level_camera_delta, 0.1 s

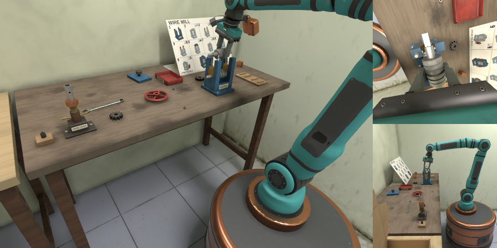R 173 273 1005, -12 97 18, -57 -22 79, 42. Base. Camera 1257, 2 55 83, 100 -4 0

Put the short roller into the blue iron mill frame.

R501510500501500501490 B500500500
